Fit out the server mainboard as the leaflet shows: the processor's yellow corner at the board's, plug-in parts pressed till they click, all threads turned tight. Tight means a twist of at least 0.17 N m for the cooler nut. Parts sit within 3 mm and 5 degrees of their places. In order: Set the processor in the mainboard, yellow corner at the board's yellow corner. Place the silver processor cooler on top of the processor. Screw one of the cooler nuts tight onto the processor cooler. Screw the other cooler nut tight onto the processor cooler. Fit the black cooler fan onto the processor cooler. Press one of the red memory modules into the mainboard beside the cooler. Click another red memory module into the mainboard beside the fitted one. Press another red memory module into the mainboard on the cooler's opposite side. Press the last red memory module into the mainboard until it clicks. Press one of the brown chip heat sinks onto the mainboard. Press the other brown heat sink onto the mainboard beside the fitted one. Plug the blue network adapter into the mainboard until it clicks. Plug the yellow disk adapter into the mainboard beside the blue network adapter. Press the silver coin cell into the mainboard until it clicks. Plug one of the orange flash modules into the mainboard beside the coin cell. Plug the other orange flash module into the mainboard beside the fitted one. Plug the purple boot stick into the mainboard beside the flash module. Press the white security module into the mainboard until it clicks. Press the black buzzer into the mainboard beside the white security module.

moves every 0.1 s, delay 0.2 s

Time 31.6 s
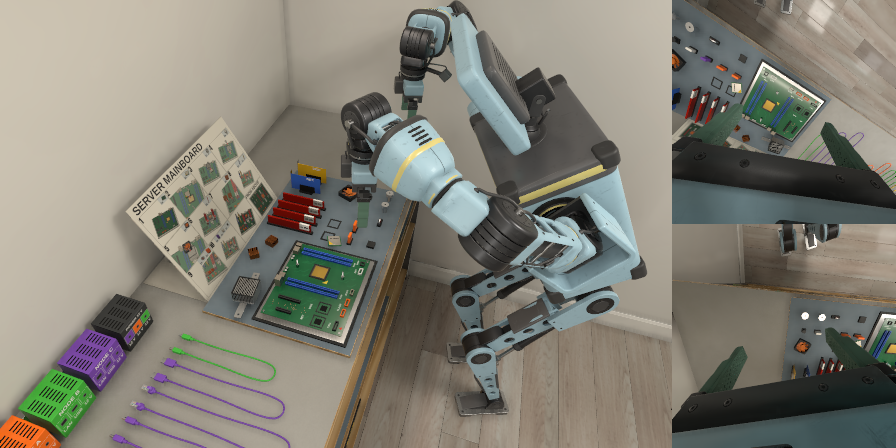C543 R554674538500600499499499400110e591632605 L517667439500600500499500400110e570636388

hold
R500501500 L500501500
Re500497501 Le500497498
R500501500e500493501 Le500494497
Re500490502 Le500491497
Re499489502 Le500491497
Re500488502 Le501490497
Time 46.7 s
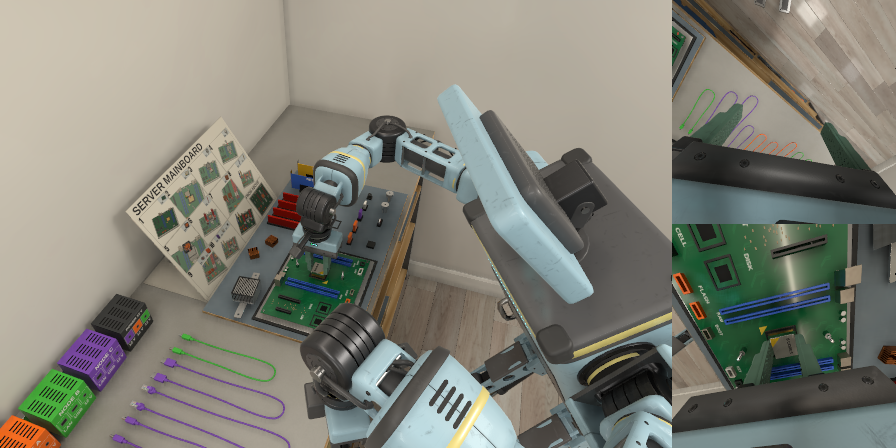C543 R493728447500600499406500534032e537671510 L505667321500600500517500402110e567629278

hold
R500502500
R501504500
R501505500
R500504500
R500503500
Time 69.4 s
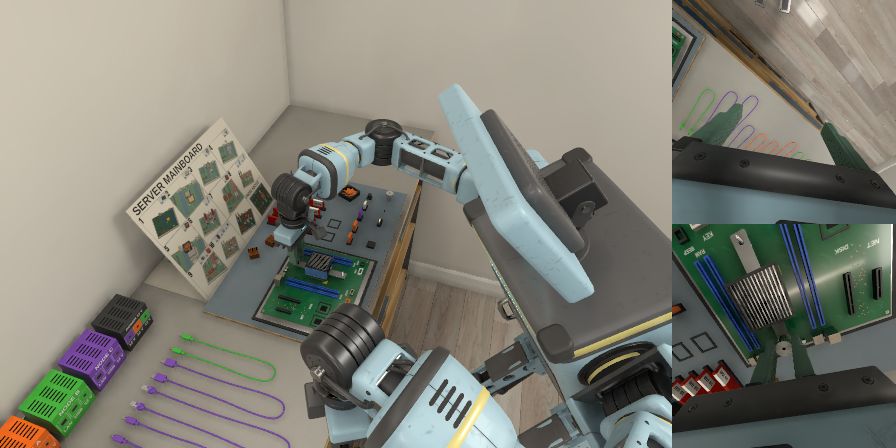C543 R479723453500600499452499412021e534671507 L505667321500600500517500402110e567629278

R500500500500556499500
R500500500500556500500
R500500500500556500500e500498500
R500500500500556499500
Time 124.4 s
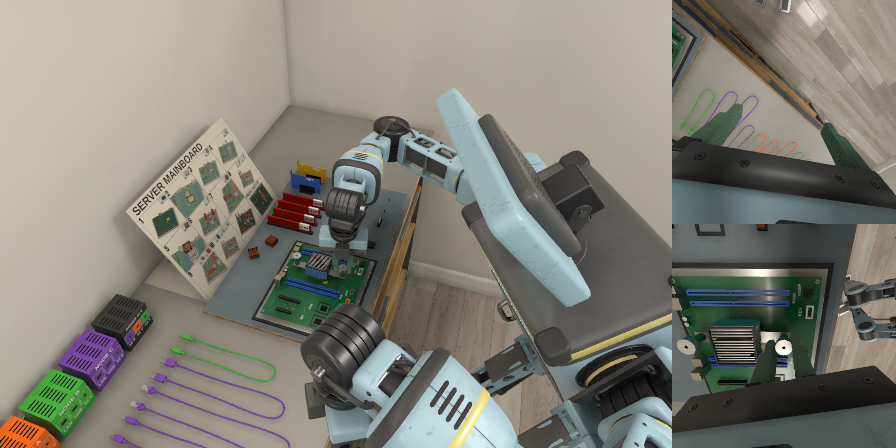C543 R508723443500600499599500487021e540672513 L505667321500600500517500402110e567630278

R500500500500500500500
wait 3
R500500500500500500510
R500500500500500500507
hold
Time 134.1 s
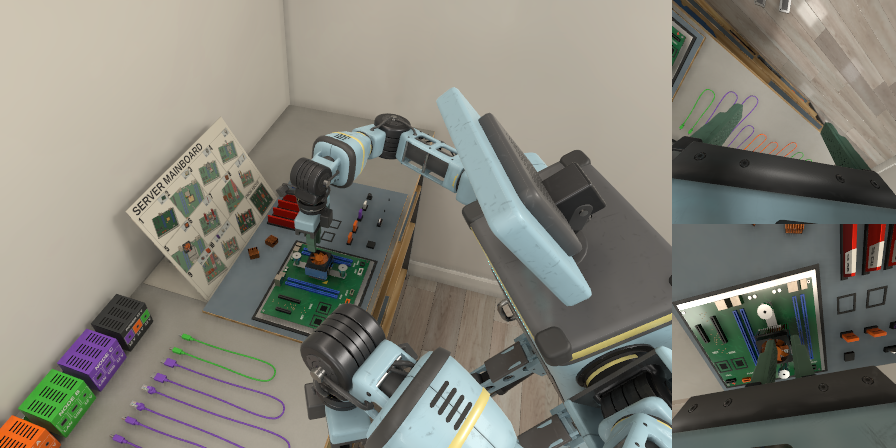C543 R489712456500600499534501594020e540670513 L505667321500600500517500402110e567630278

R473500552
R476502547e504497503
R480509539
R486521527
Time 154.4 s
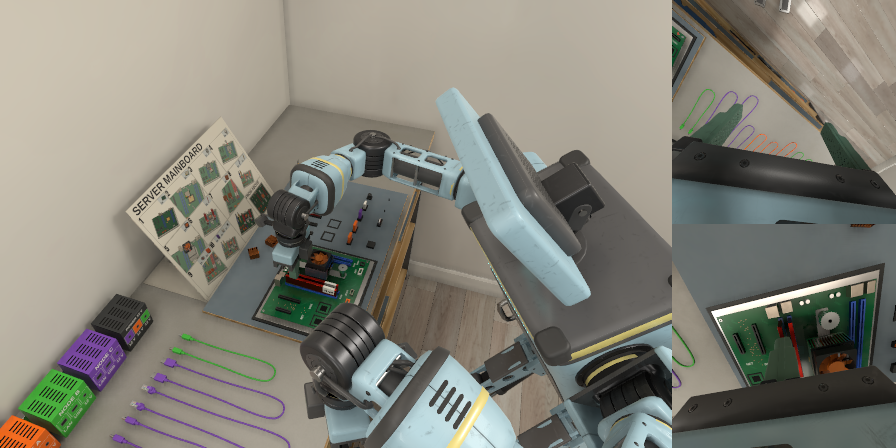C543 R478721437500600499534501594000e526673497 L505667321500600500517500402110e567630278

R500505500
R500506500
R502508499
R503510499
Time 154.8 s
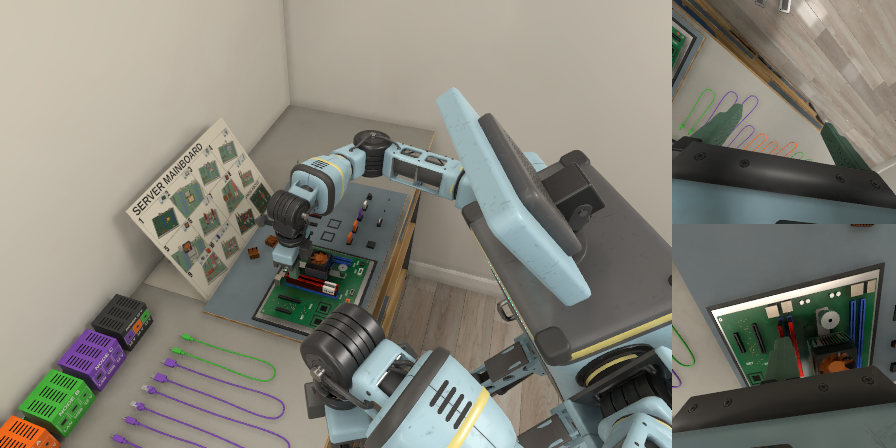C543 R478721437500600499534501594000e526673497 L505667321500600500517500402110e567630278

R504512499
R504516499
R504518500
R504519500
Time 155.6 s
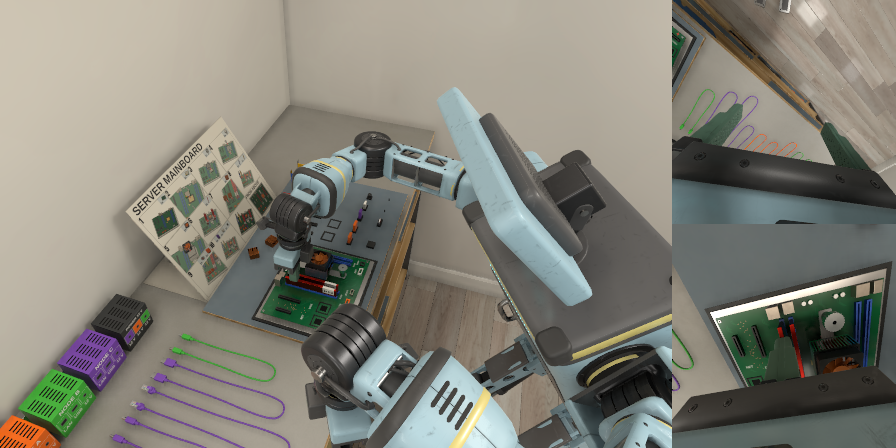C543 R478723436498600499534502594000e527674497 L505667321500600500517500402110e567630278

R501501500
hold
hold
R501493502
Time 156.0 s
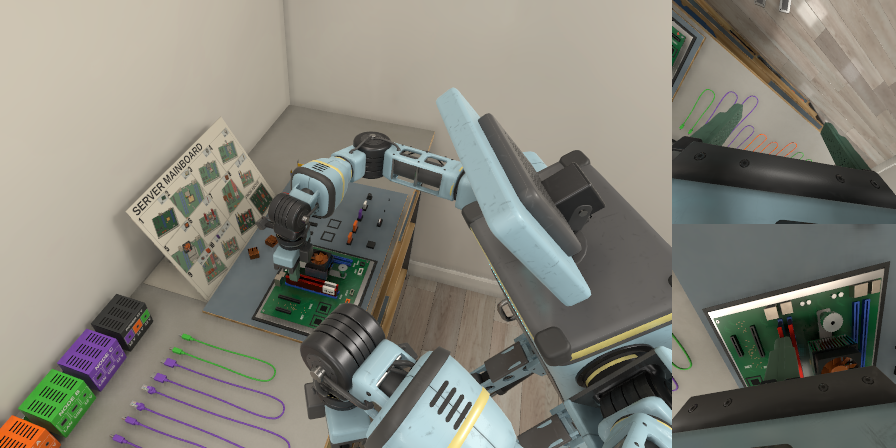C543 R478723437499600499534501594000e526674497 L505667321500600500517500402110e567630278

R500486507500500500520
R499484522
R499488539
R498493551
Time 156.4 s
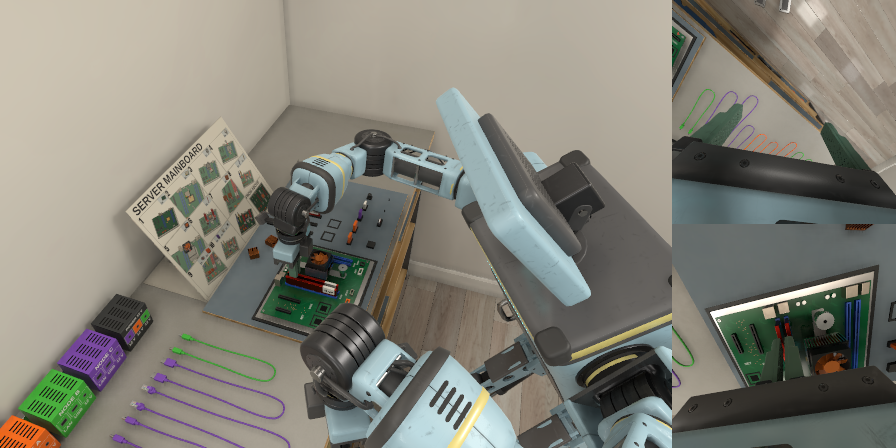C543 R478720438499600499534501594005e527673498 L505667321500600500517500402110e567630278

R498497556
R498500558e525498527
R498500558e526496525
R498500559
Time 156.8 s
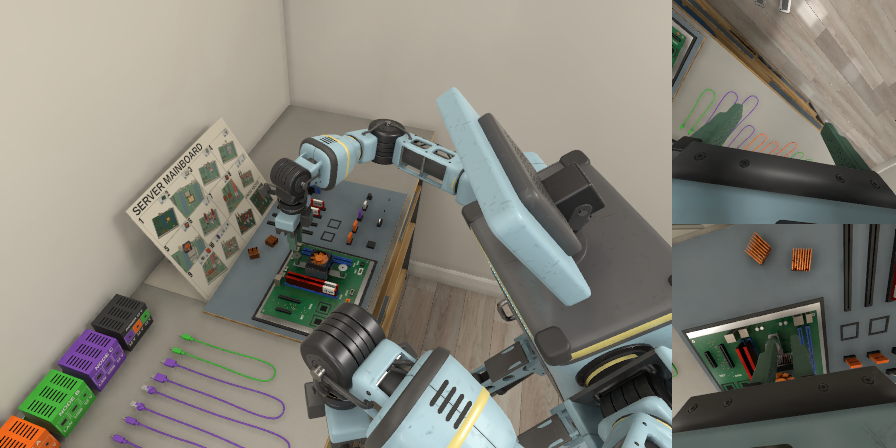C543 R478716462499600499534501594020e536672509 L505667321500600500517500402110e567630278

R498500558
R498502558
R498504557
R498510550
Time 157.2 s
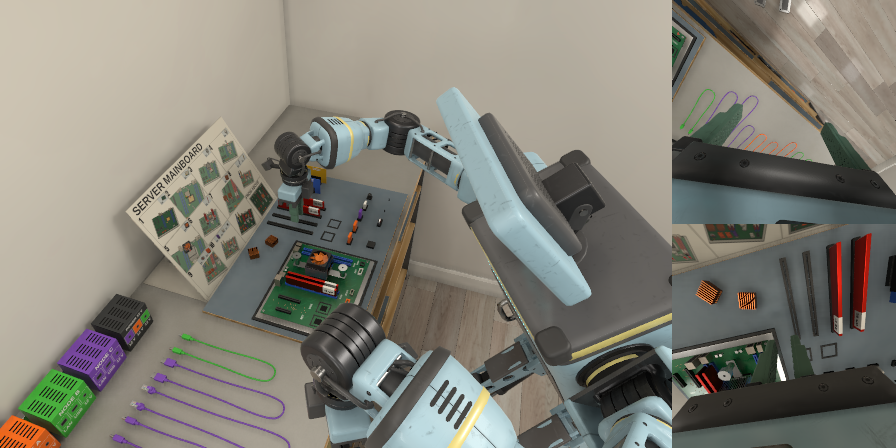C543 R477717485499600499534501594020e546671519 L505667321500600500517500402110e567630278

R499515542
R499517525
R500515510
R500509502
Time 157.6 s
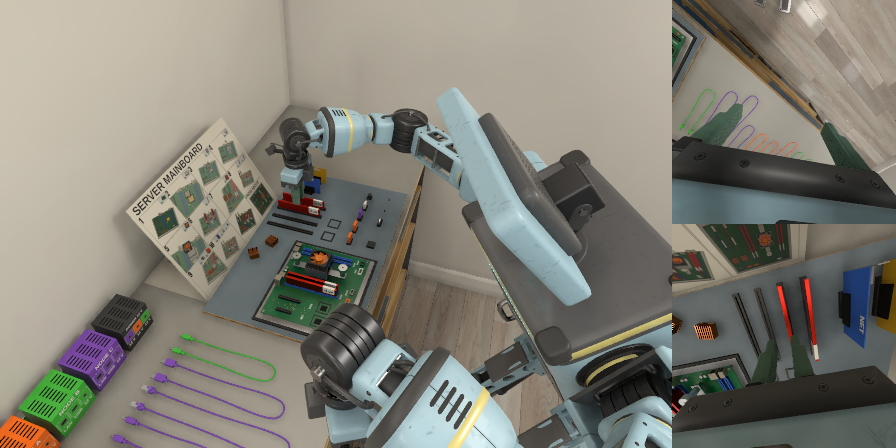C543 R477721509499600499534501594020e552672523 L505667321500600500517500402110e567630278

R500503500
hold
hold
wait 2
R499500499
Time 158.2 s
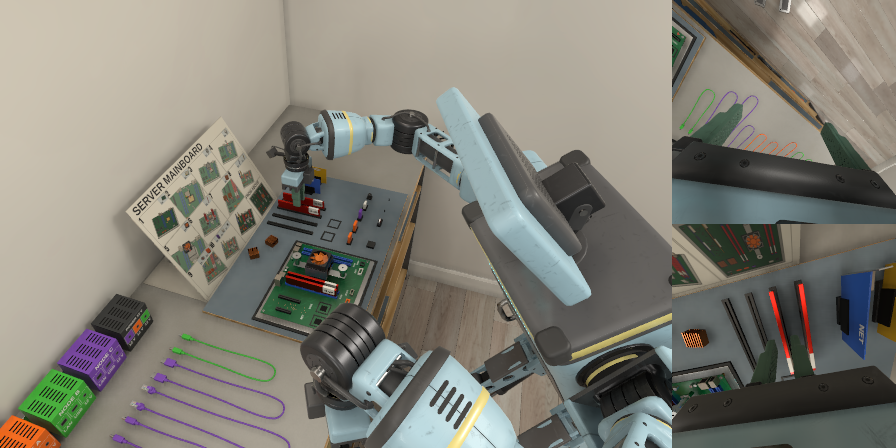C543 R477725510499600499534501594020e553673523 L505667321500600500517500402110e567630278

hold
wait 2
R500503500
R500507501500500499500
R500512501
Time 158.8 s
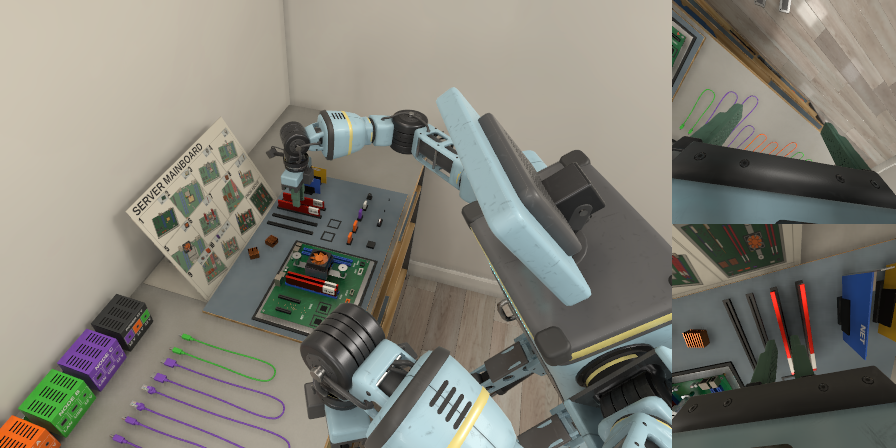C543 R477725510499600499534501594020e553673523 L505667321500600500517500402110e567630278

R500513500
R500509500
R500504500
hold
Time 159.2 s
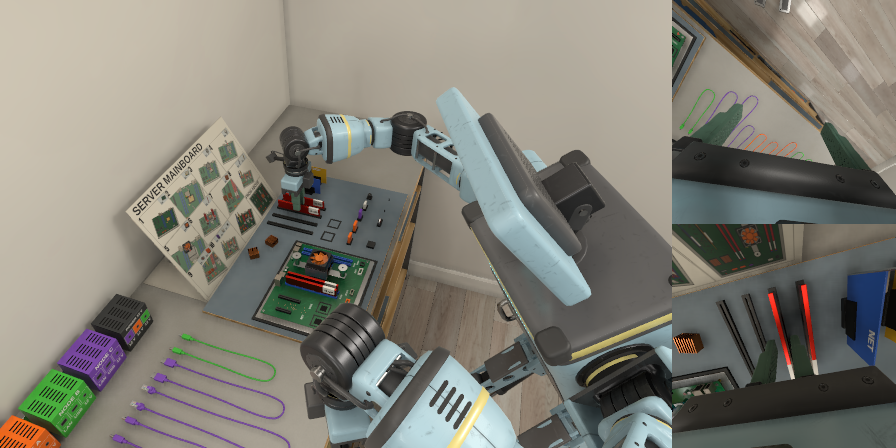C543 R477729510500600499534501594020e553675523 L505667321500600500517500402110e567630278

hold
R500500500500500500480
hold
hold
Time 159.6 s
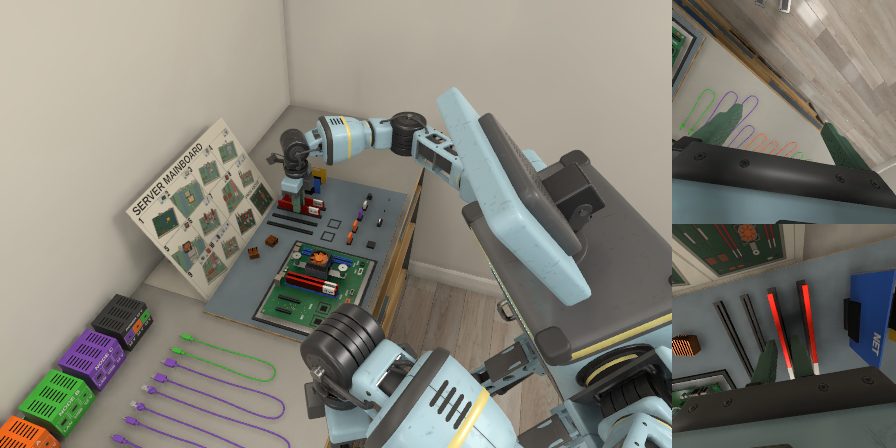C543 R477730510500600499534501594020e553675523 L505667321500600500517500402110e567630278

hold
hold
hold
R500494500
R501488499
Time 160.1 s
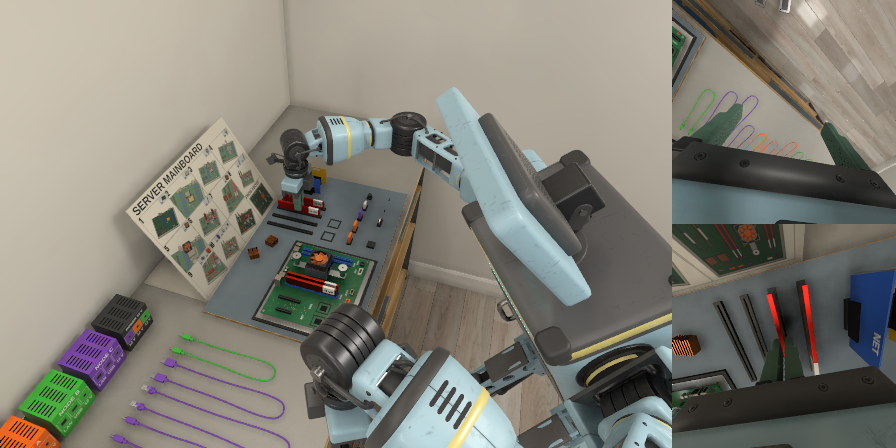C543 R477730510500600499534501594005e553675523 L505667321500600500517500402110e567630278

R504480491
R508476480
R514481465e503493502
R520489453e503494502
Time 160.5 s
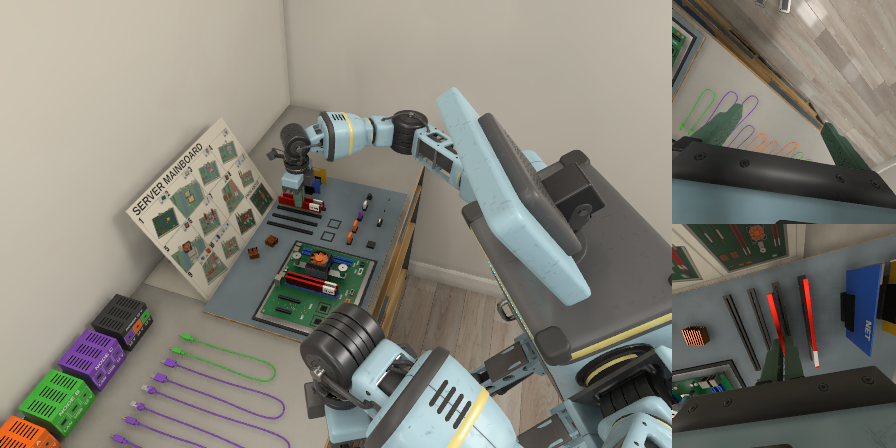C543 R478724507500600499534501594005e553674523 L505667321500600500517500402110e567630278

R522495448
R522499447
R523501446
R523501447
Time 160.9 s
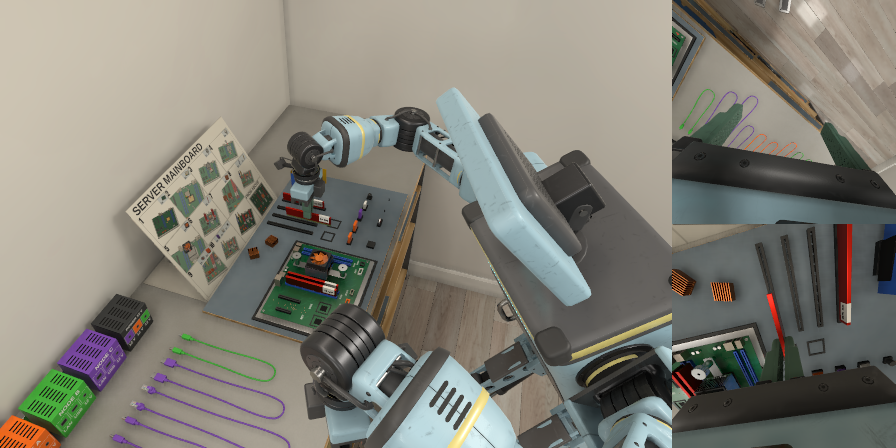C543 R486719487499600500534500594005e554672524 L505667321500600500517500402110e567630278

R520502452
R517504459
R511507474e491499493
R505510487
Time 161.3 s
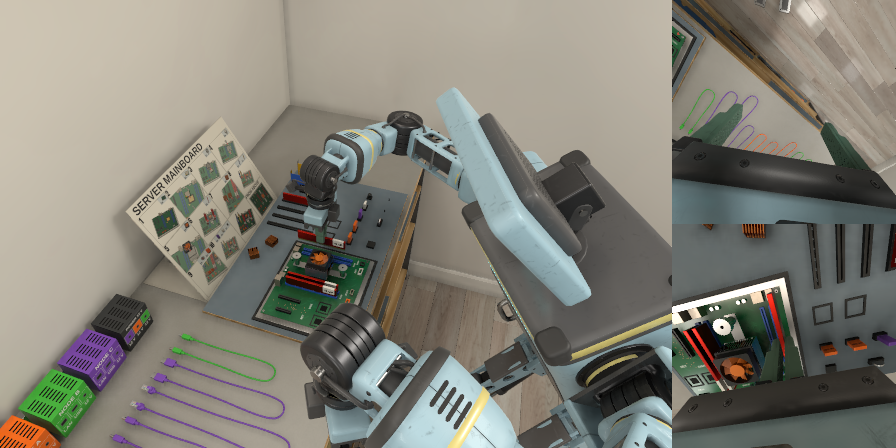C543 R495720464500600500534500594005e549673520 L505667321500600500517500402110e567630278

R502507495
R501503499
hold
hold
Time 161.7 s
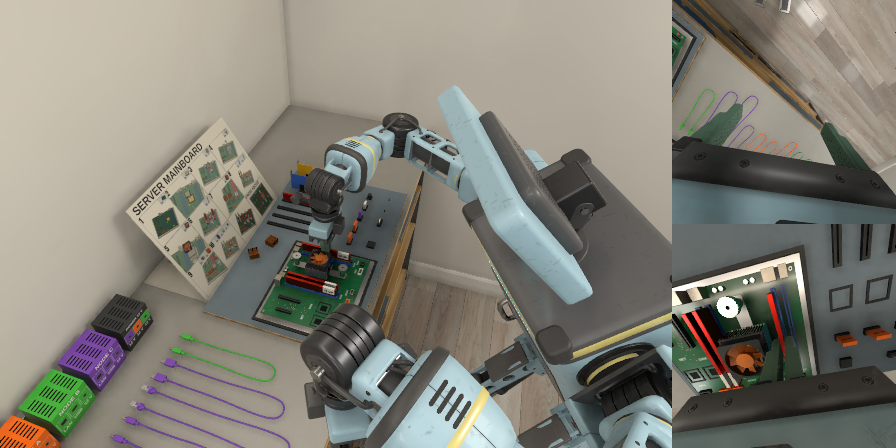C543 R497723459500600499534500594005e546673518 L505667321500600500517500402110e567629278

hold
hold
hold
R500500501
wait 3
R500501500499500501500
R500503500
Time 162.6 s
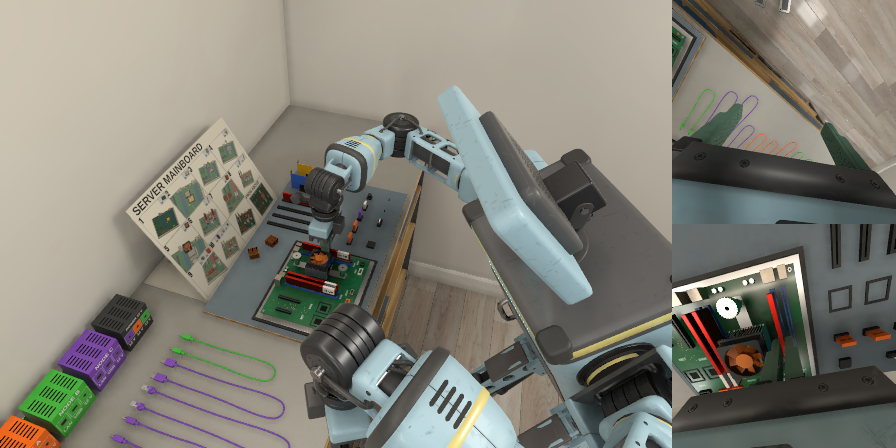C543 R497723459500600499534500594005e546673519 L505667321500600500517500402110e567629278

R500504500
R500505500
R500508500
R500510500
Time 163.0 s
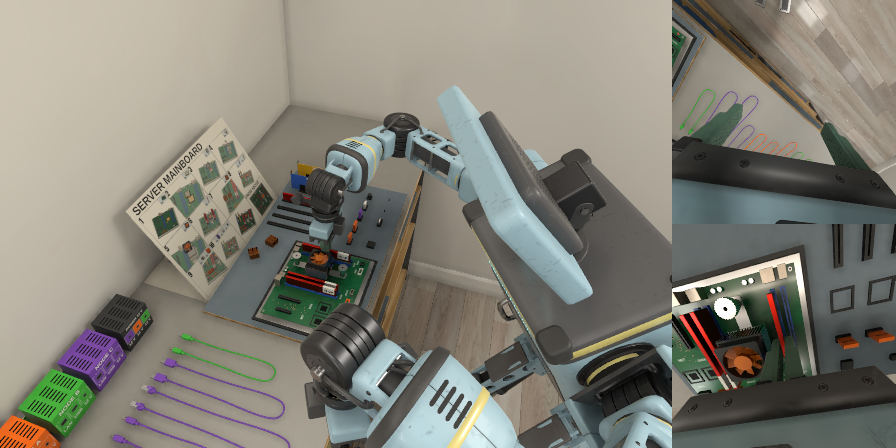C543 R497724459499600499534502594005e547673519 L505667321500600500517500402110e567629278

R500513500
R500517500
R500520500
R500521500
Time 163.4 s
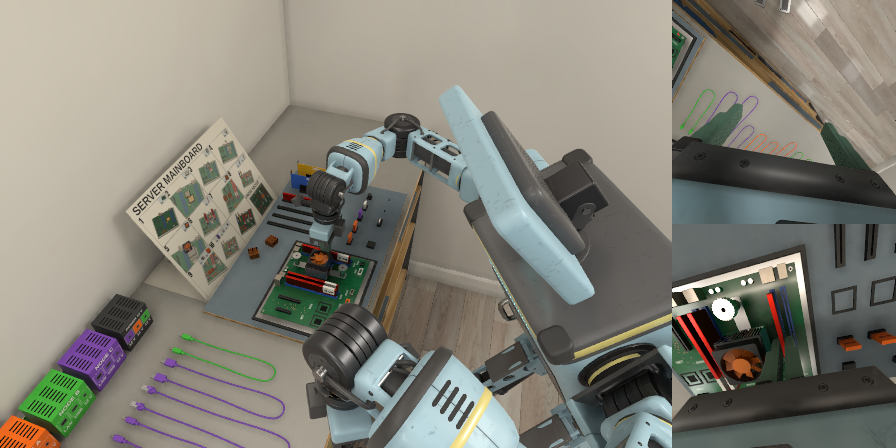C543 R497725459498600499534502594005e547674519 L506666321500600500517500402110e567629278

R500515500
R501508500
R501502500
R501498500
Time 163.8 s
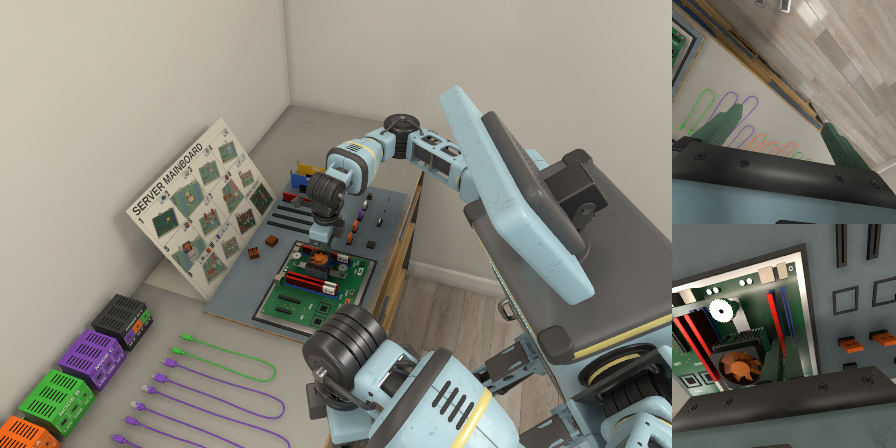C543 R497726459499600499534502594005e547674519 L505667320500600500517500402110e567629278

R500497500
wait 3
R500500500500500500500
hold
hold
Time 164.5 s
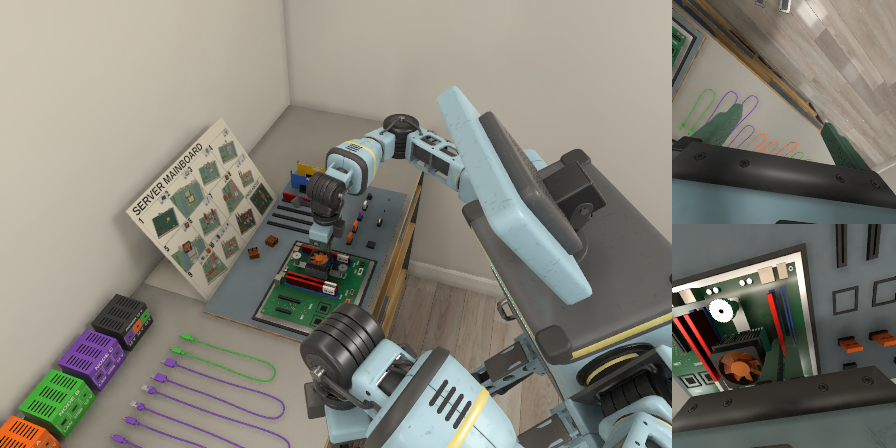C543 R497726459499600499534502594005e547674519 L505666321500600500517500402110e567629278

hold
R500500500500500500510
R500500500500500500506
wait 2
R501496500
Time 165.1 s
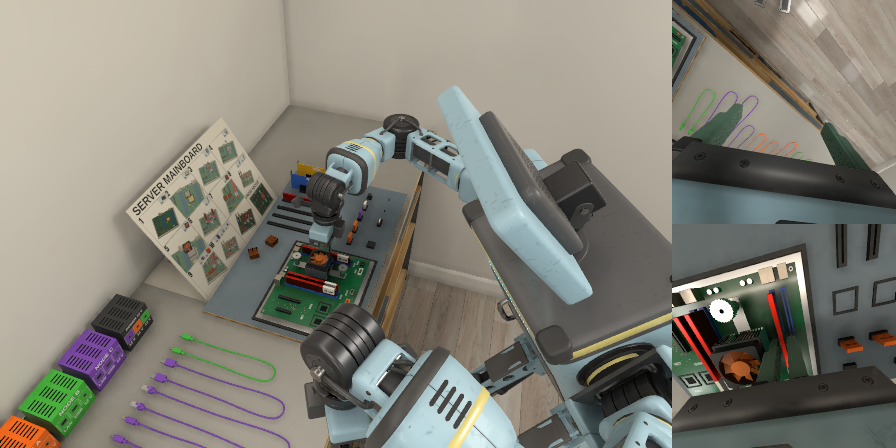C543 R497726459499600499534502594011e547674519 L505667321500600500517500402110e567629278

R501487500500500499500
R500481502
R498480505
R495485514501500500509
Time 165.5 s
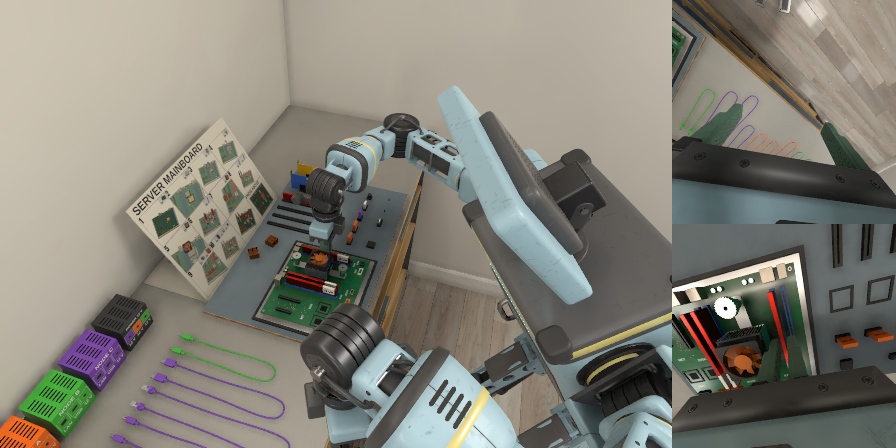C543 R497722459499600499534501594011e547674519 L505667321500600500517500402110e567629278

R491491529
R487497542
R485499551
R483500554
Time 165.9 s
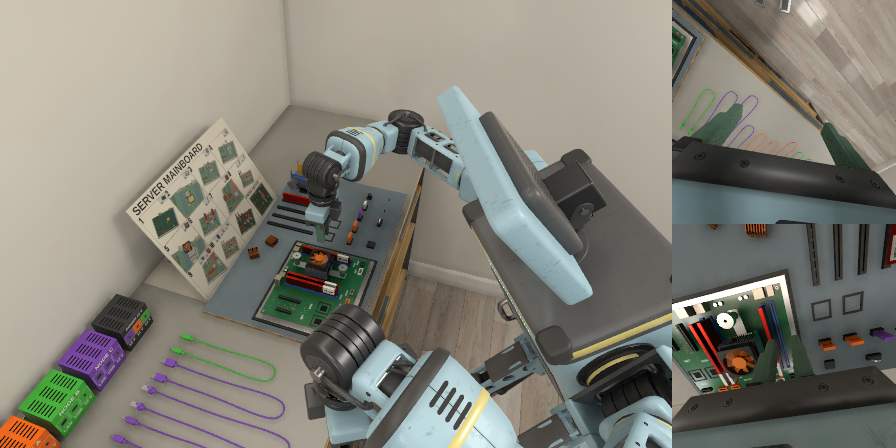C543 R494717469499600499534501594020e549672521 L505667321500600500517500402110e567629278

R483501555500500500500
R483503555
R483505554
R483507552
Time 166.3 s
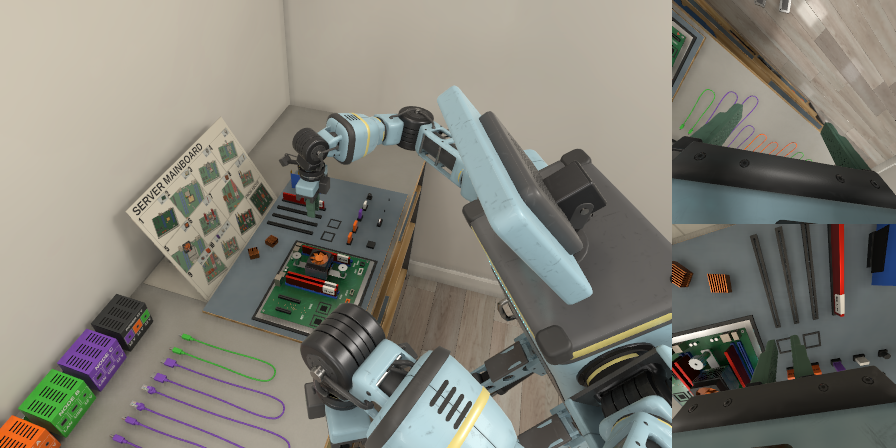C543 R487717493500600499534501594020e556672525 L505667321500600500517500402110e567629278

R485510546e500498500
R489514536
R493514521
R497512508
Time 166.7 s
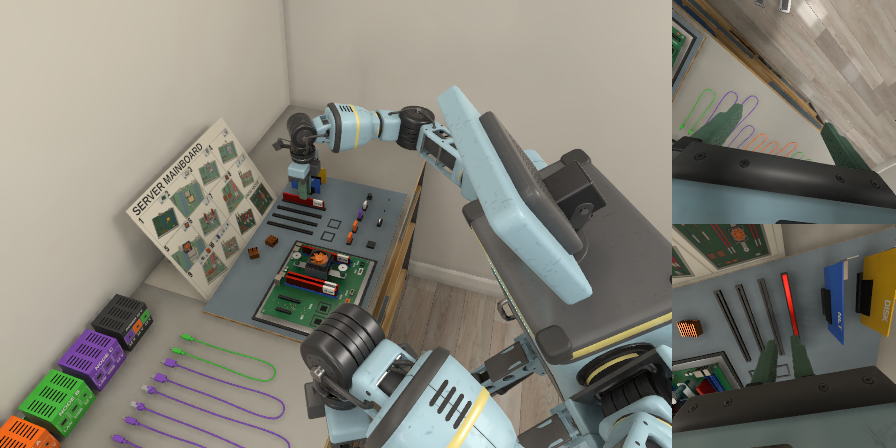C543 R482720513500600499534501594020e557672526 L505667321500600500517500402110e567629278

R499506502
hold
hold
hold
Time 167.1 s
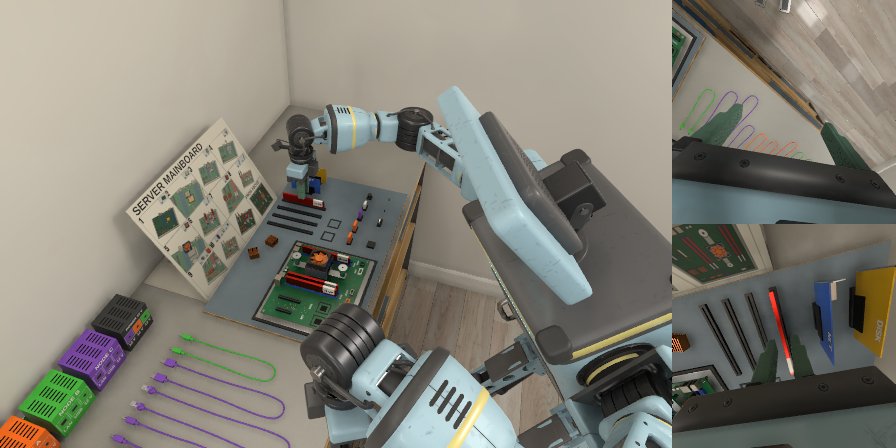C543 R480725518499600499534501594020e557673525 L505667321500600500517500402110e567629278

R499502500
R499505500
R499508500
R500508500
R500505500
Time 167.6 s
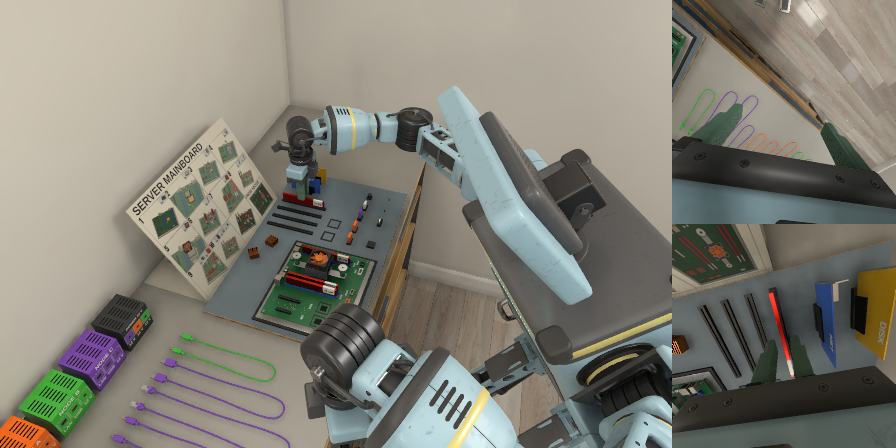C543 R479726519499600499534501594020e557673525 L505667321500600500517500402110e567629278

hold
hold
R500500500500500500480
hold
hold
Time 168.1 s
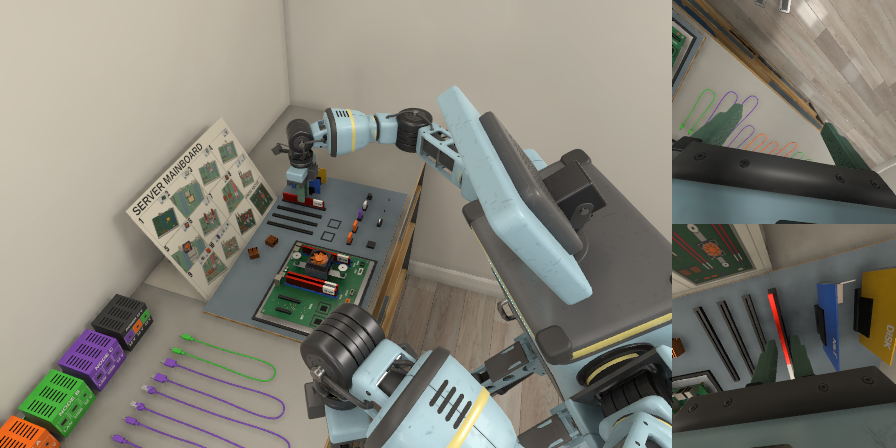C543 R479728519499600499534501594020e557673525 L505667321500600500517500402110e567629278

hold
hold
hold
R500494499
R501487497
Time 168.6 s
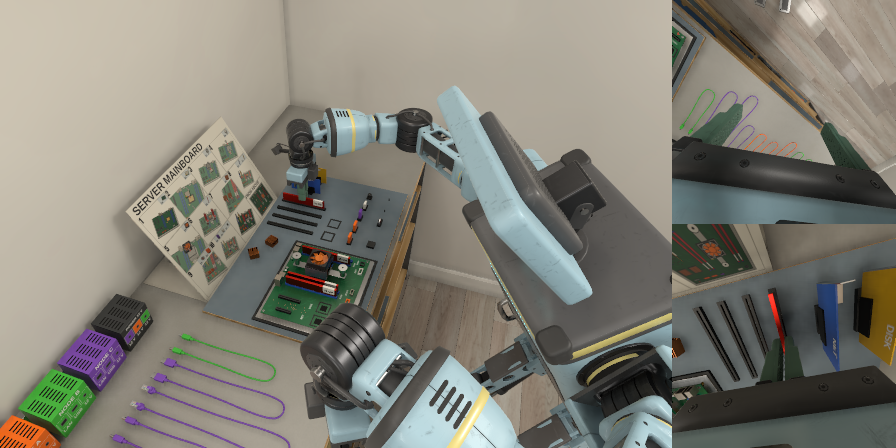C543 R479728519499600499534501594005e557673525 L505667321500600500517500402110e567629278

R505482486
R510480473
R514483459
R517489449
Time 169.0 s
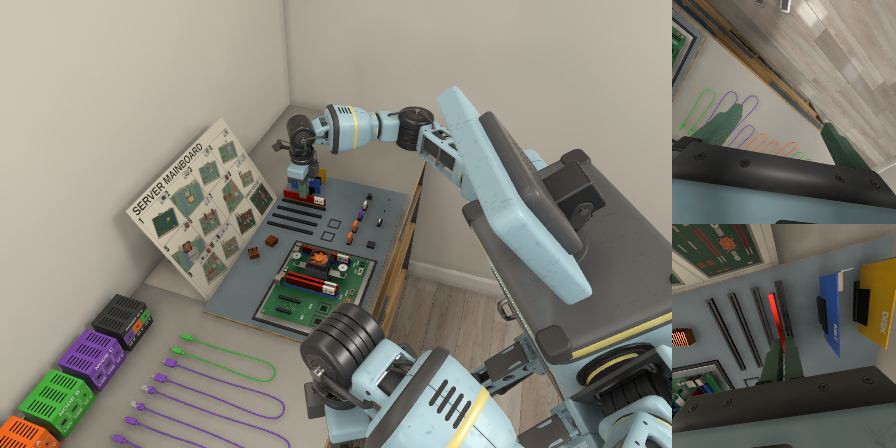C543 R481722514499600499534501594005e557672525 L505667321500600500517500402110e567629278

R519494445
R519497445
R519499444e489498494
R519500445
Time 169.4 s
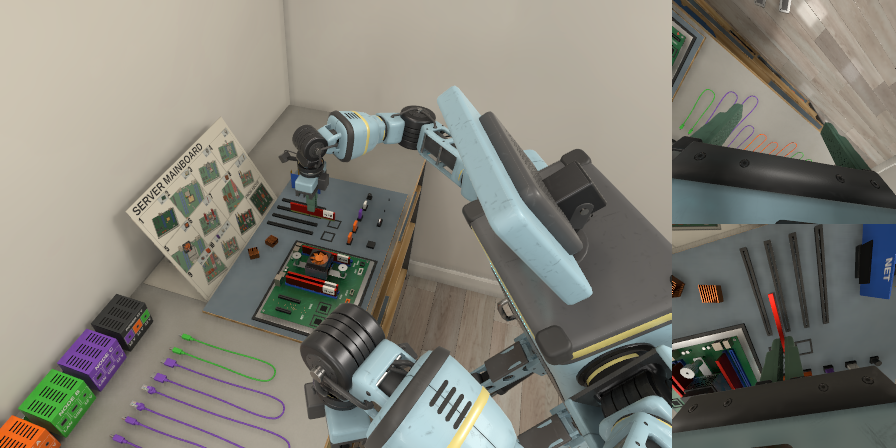C543 R487718495499600500534500594005e558672526 L505667321500600500517500402110e567629278

R518502450
R516505456
R510507471
R504508485
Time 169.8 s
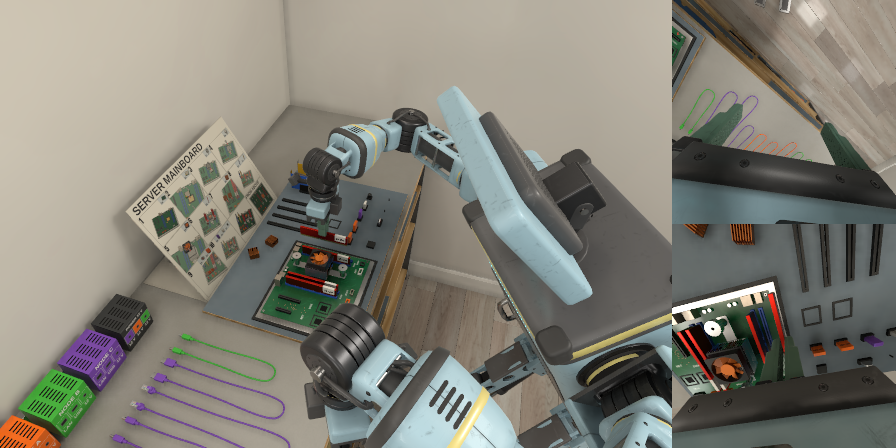C543 R496718469499600500534500594005e552672523 L505667321500600500517500402110e567629278

R502506494
hold
hold
hold
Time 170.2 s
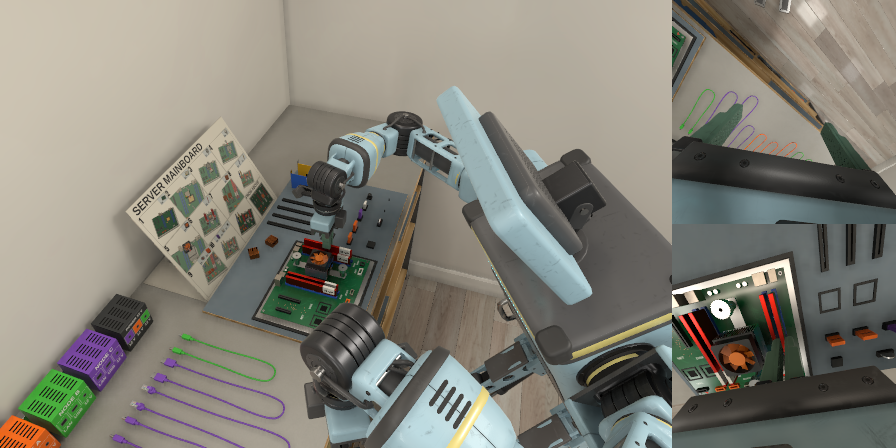C543 R498721462500600499534501594005e549673520 L505667321500600500517500402110e567629278

R499502501
R499504501
R500505500501500500500
R500505500
R500506500
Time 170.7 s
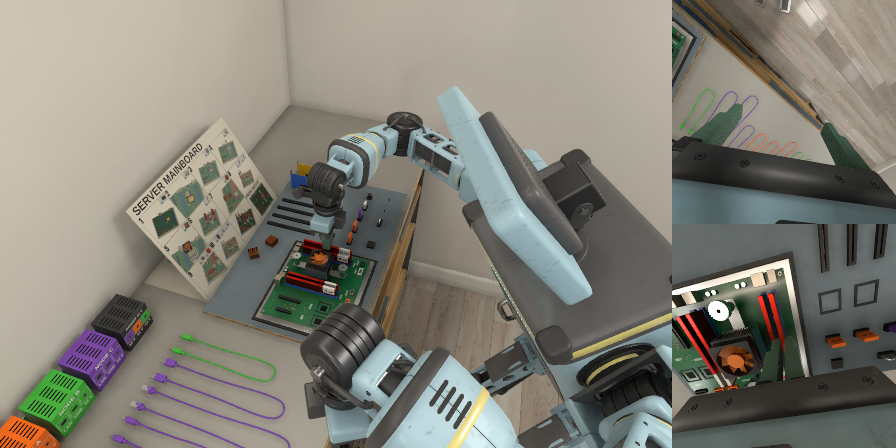C543 R498722463500600499534501594005e549673520 L505667321500600500517500402110e567629278

R500508500
R500509500
R500510500
R500506500
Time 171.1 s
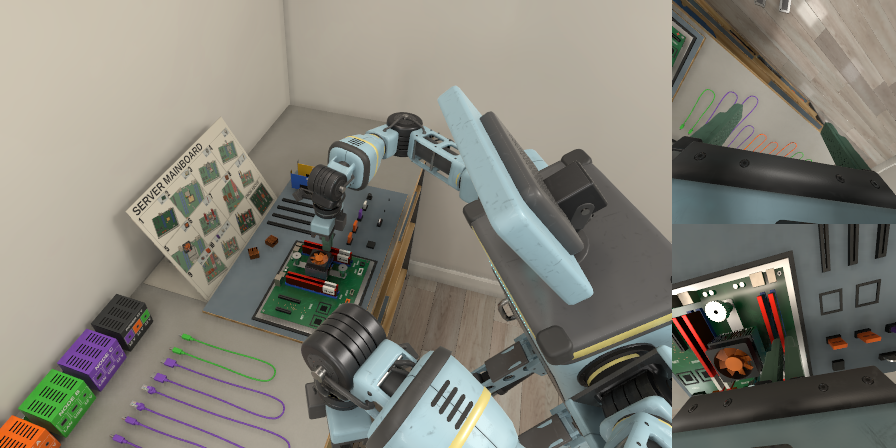C543 R498723463499600500534500594005e549674520 L505666321500600500517500402110e567629278

R500502500
R500501500
hold
hold
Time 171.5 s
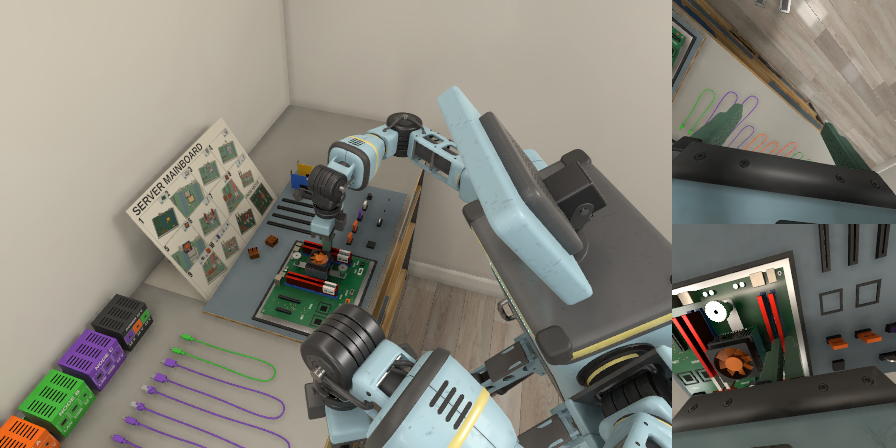C543 R498723462499600500534500594005e549674520 L505667321500600500517500402110e567629278

hold
R500501500500500499510
R500501500500500499506
hold
hold
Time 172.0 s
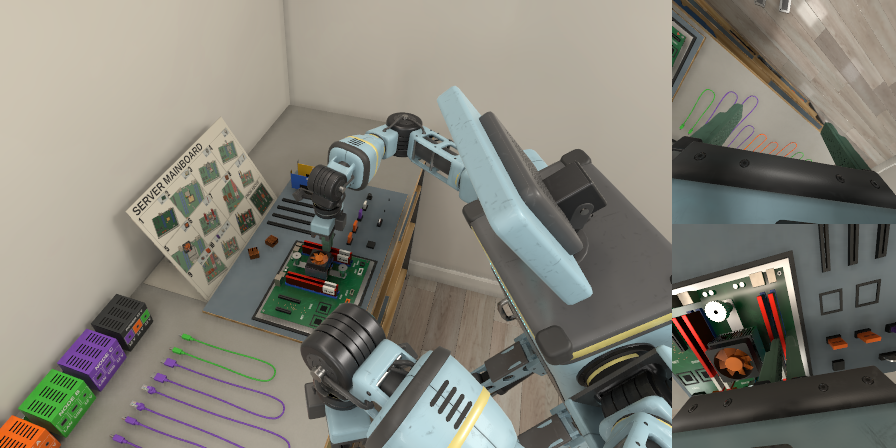C543 R498723463500600500534500594014e549674520 L505667321500600500517500402110e567629278

R500500500
R500496500499500500500
R500493500499500500489
R500494500
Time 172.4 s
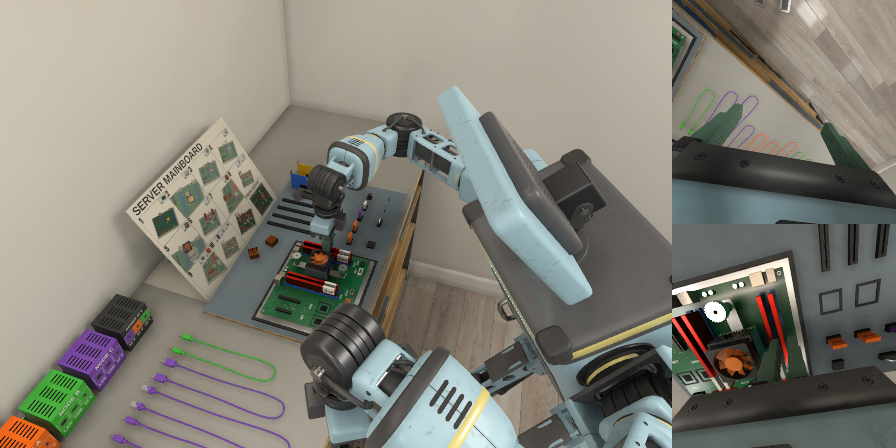C543 R498723463500600500534500594011e549674520 L505667321500600500517500402110e567629278

hold
R500503500
R500507500
R500509500
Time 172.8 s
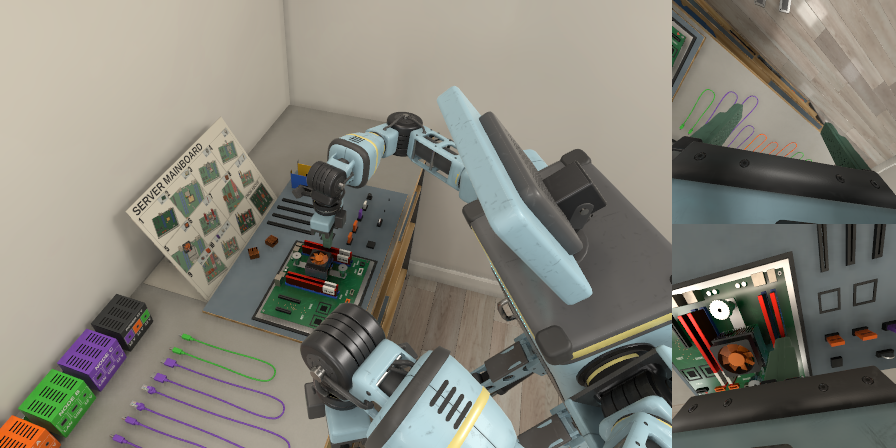C543 R498721462500600499534501594000e549673520 L505667321500600500517500402110e567629278

R500511500
R500516501
R500519501
R500521501
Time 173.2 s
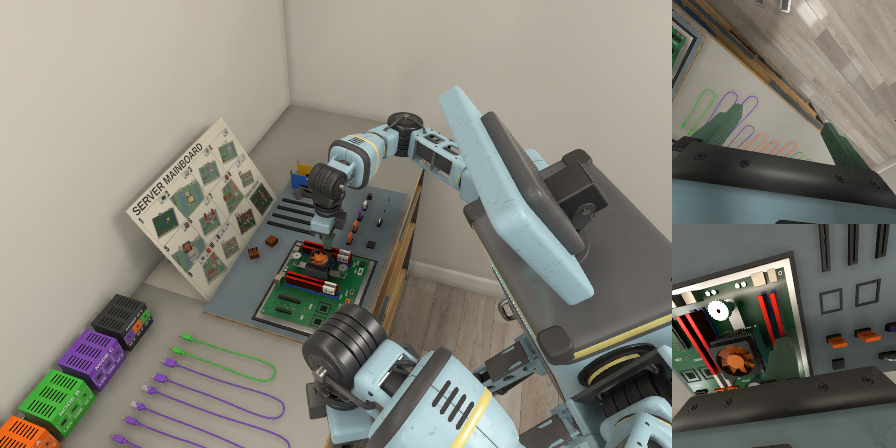C543 R498722462499600499534501594000e549674520 L505666320500600500517500402110e567629278

R500521501
R501516501
R501511501e501498501
R501506501
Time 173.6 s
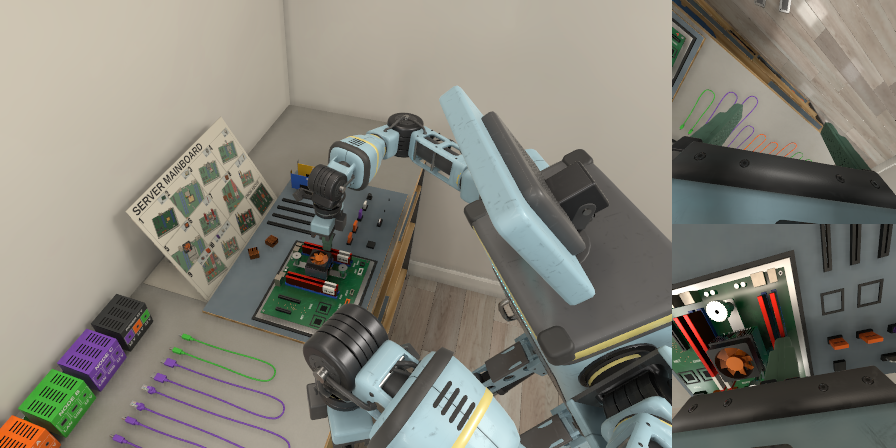C543 R498723462499600499534501594000e549674520 L506667320500600500517500402110e567629278

R501502501
R501501501
hold
hold
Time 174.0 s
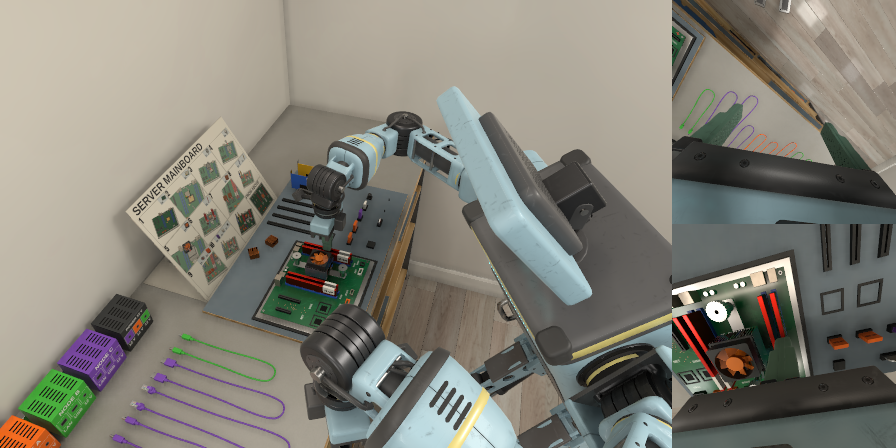C543 R498723462500600499534501594000e549673520 L505667321500600500518500402110e567629278

hold
R498494501
R494487503500501500540
R480484507500503500500
